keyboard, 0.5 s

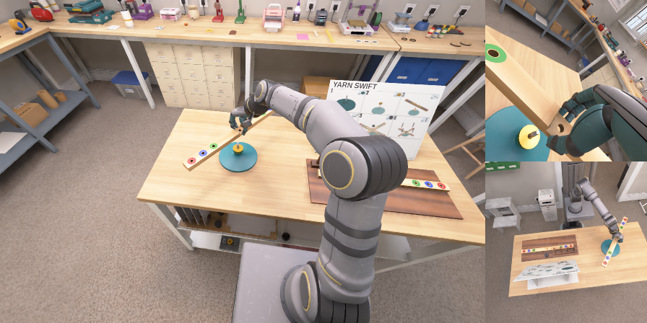R -11 475 519, 0 100 -1, -71 0 70, 29, tips 13 18 104, 20 59 105, 5 59 105. Base. Head 8 52. Camera 644, 0 79 61, 100 0 0

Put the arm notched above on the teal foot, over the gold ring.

> a2 f9 w2 x15
